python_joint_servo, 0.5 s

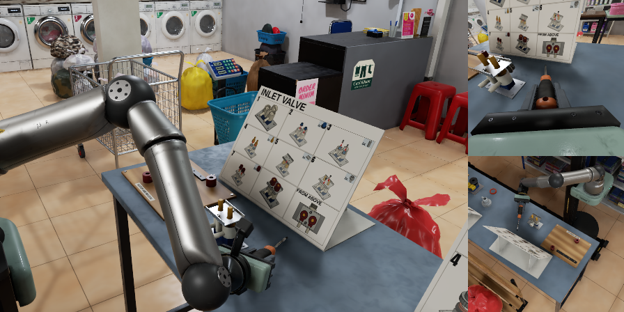R joints 109 66 -50 97 114 99 41, -304 -507 38, 42 -82 -40, -89 -45 -1, 32. Torso joints 514. Base. Camera -825 -73 582, 74 -51 -43, -56 -83 3
arm.servo_j([1.902, 1.150, -0.877, 1.684, 1.997, 1.727, 0.716])
arm.gripper.move(0.032)
torso.move(0.514)
base.move(0.000, 0.000, 0.000)

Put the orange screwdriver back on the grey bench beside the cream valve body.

arm.servo_j([1.916, 1.204, -0.859, 1.672, 2.018, 1.723, 0.683])
arm.gripper.move(0.026)
